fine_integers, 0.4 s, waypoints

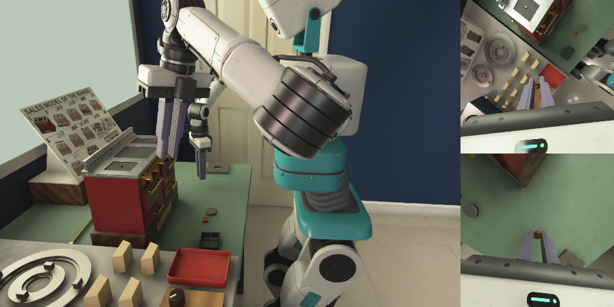R 412 -187 54, 1 0 -100, 51 -86 0, 20. L 363 319 362, 20 0 -98, -69 -71 -14, 14. Base. Camera 169 871 592, 11 -92 -38, -99 -12 -1
41195,-18714,5444,30294,8254,74,1967,36350,31925,36208,-28196,11654,-2888,1396,0,0,0

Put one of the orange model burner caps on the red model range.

42637,-16894,20981,30325,8245,5,23,36350,31941,36236,-28196,11653,-2890,1396,-10,1,0
